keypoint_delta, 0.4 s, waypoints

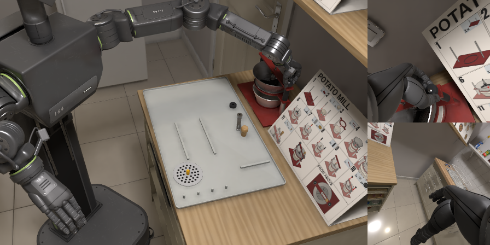R -255 694 429, 0 100 0, 84 0 -54, 81, tips 13 -10 103, 18 89 104, 3 90 105, -11 90 102, -24 88 86. L 385 828 1044, 0 100 0, -83 0 -55, 21, tips 16 -22 105, 17 -56 106, 3 -55 105, -11 -50 103, -23 -52 92. Base. Camera 1012, 0 70 71, 100 0 0

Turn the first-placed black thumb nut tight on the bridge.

R500500500501500500501500500 L501500501508499515491499483t497471488i501517494m501510496r500500500l500500500 B500500500
